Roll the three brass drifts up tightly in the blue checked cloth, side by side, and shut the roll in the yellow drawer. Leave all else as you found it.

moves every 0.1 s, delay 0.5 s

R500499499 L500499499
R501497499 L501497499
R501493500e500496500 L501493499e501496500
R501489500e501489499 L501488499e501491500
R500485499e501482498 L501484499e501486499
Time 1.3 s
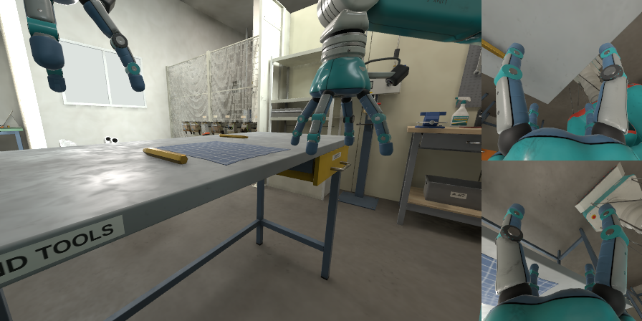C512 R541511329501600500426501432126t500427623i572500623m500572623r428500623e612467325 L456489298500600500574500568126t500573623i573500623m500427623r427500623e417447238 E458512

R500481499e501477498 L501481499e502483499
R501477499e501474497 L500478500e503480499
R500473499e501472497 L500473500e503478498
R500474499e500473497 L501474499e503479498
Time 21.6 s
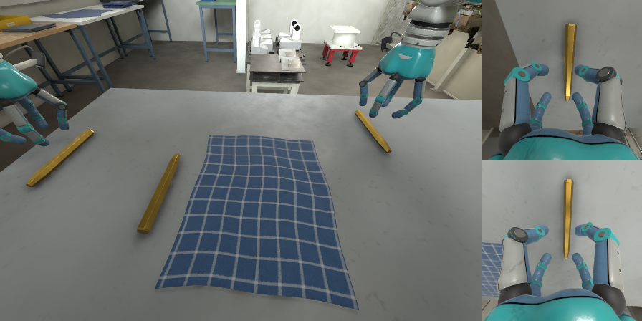C545 R581556348500600500570500429056t500465623i534500623m500534623r466500623e604492279 L402556326500600500578500562056t500535623i535500623m500465623r465500623e367468271 E506545

hold
L500498499
hold
hold
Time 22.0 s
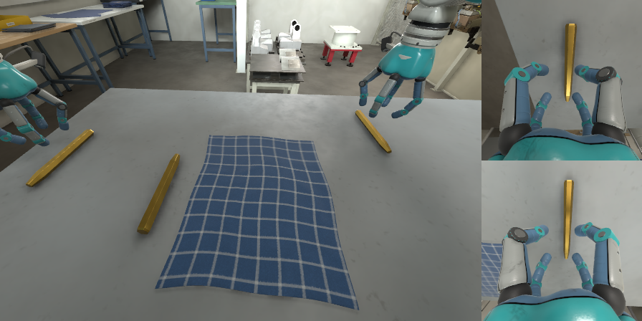C545 R581556348500600500570500429056t500465623i534500623m500534623r466500623e604492279 L402556326500600500578500562056t500535623i535500623m500465623r465500623e367468271 E506545

R503515500 L505515495
R506530500 L510530492e507513509
R504529500 L507529494e507513508
R501520500501499500500 L503519498
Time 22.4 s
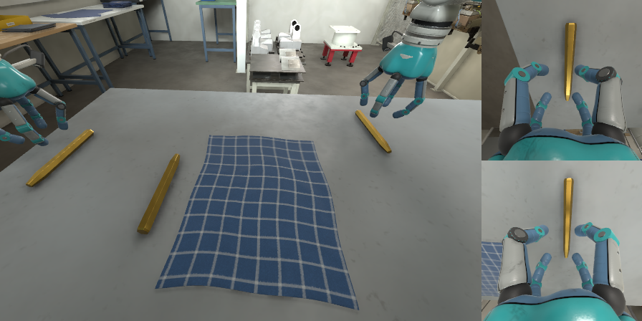C545 R581555347500600500570500429056t500465623i534500623m500534623r466500623e604492279 L402555325500600500578500562056t500535623i535500623m500465623r465500623e367468271 E506545

R500516499 L500517497
R500515498 L500515498
R500509500 L500510498
L500510498499500500500
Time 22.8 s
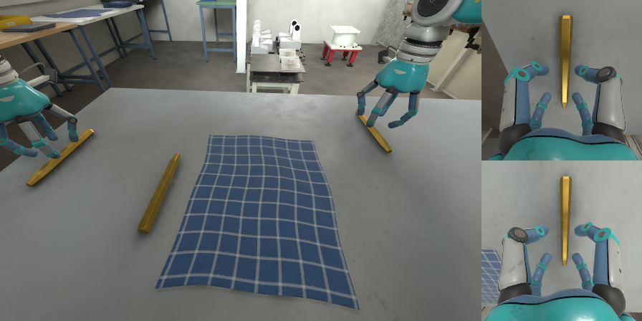C545 R582564347500600499570500429056t500465623i534500623m500534623r466500623e602495279 L404564324500600500578500562056t500535623i535500623m500465623r465500623e369471273 E506545

Rm500501501
hold
Ri501500501 L500509498
R500501500m500501502 L500504498
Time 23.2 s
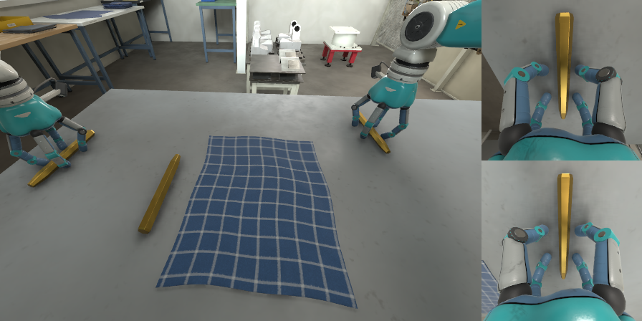C545 R583570348500600501571501429056t500465623i534500623m500534622r466500623e599498280 L404569324500600501578500562056t500535623i534500623m500466623r465500623e370475275 E506545

R500498500t500505500i497500501m500498502r503500501 L500498499t500497501i497500501m500503501r503500501
R500498500t500506500i496500501m500496501r504500501 L500497499t500496501i496500501m500504501r504500501
R500498499t500506500i495500500m500495500r505500500 Lt500495500i495500500m500505500r505500500
Rt500506500i494500500m500494500r506500500 L500498498t500494500i494500500m500506500r505500500
Rt500506500i494500500m500494500r506500500 Lt500494500i494500500m500506500r506500500
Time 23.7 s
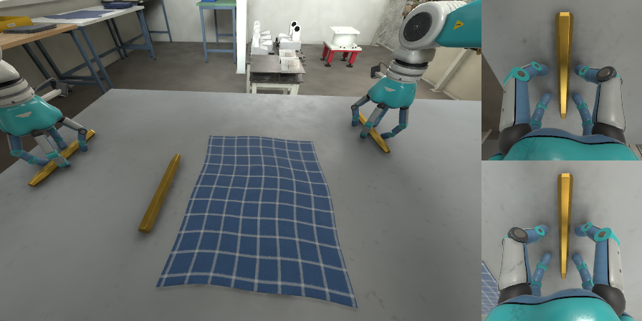C545 R583570348500600500571500429056t500465623i534500623m500534622r466500623e598498280 L405569324500600501578500562056t500535623i534500623m500466623r465500622e370475275 E506545

Rt500506500i494500500m500494500r506500500 Lt500495500i495500500m500506500r505500500
Rt500506500i494500500m500494500r506500500 Lt500494500i494500500m500506500r505500500
Rt500506500i494500500m500494500r506500500 Lt500494500i494500500m500506500r506500500
Rt500506500i496500500m500494500r506500500 Lt500499500i494500500m500506500r506500500
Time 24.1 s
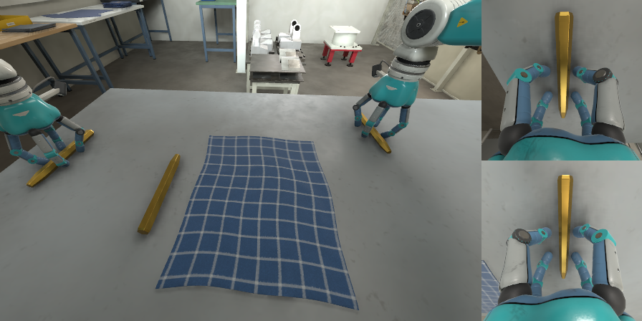C545 R583570347500600500571500429047t500471623i531500624m500531624r469500623e599498279 L405569324500600500578500562048t500530623i531500623m500469623r469500623e370475274 E506545

Rt500506499i499500499m500494499r506500499 Li494500500m500506500r506500500
Rt500506499m500493499r506500499 Li494500500m500506500r506500500
Rt500502500m500498500r506500500 Li496500499m500501499r501500499
Rt500499500m500499499r505500500 Lt500488495i485500492m500515492r516500492
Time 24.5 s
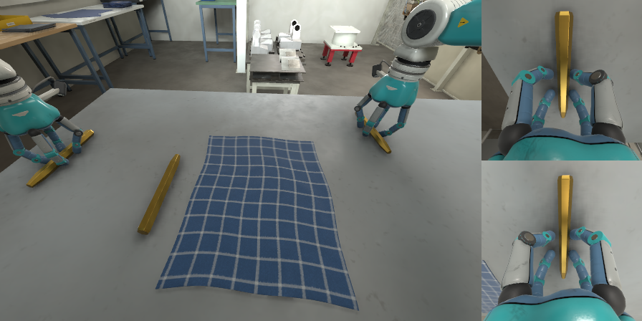C545 R583570347500600500571500429033t500478623i525500624m500525624r476500624e599498279 L405568323500600500578500562035t500524624i525500623m500476624r475500623e370475274 E506545

Rt500501500i499500500m500496499r501500500 Lt500478489i473500482m500528482r529500482
Rt500512494i485500493m500482491r513500492 Lt500475486i468500477m500532477r535500476
Rt500521488i472500484m500469482r526500482 Lt500478488i471500480m500529480r533500478
R499498500t500525482i466500477m500463472r534500473 L500499499t500484491i475500484m500525483r527500483
